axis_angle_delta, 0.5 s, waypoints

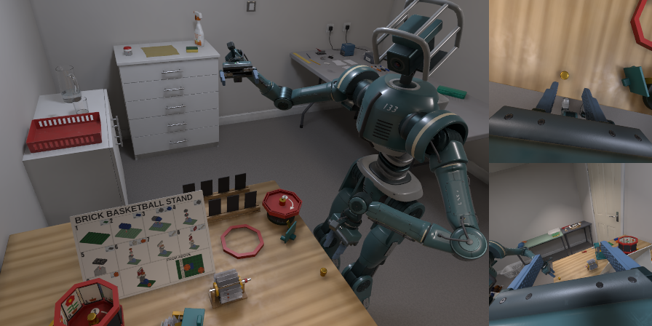R 541 -254 1314, 21 97 -7, 98 -22 -5, 110. L 361 228 867, 31 -1 -95, 3 -100 2, 46. Base. Camera 949 878 1789, -30 -77 -57, -94 34 3

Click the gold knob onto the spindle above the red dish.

right position: 0.0 0.0 0.0
left position: 1.1 1.6 -4.2; rotation: 0.11 0.15 0.98 2.2
base: 0.0 0.0 0.0
